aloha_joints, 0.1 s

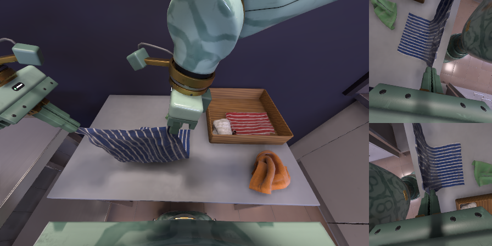R joints 140 16 -107 119 -71 65 -18, 324 24 1101, -3 24 -97, 100 0 -3, 2. L joints 136 80 -105 132 155 -105 -1, 327 270 1103, -1 -32 -95, -100 -3 2, 1. Torso joints 309. Base. Head 0 52. Camera 152 1 1338, 62 0 -79, 0 -100 0
[2.375, 1.403, -1.839, 2.311, 2.697, -1.838, -0.014, 0.01, 2.445, 0.285, -1.868, 2.081, -1.236, 1.141, -0.313, 0.02, 0.309, 0.000, 0.000, 0.000, 0.000, 0.908]

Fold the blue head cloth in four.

[2.339, 1.438, -1.860, 2.355, 2.698, -1.841, -0.009, 0.00, 2.398, 0.279, -1.871, 2.121, -1.230, 1.104, -0.275, 0.05, 0.309, 0.000, 0.000, 0.000, 0.002, 0.907]
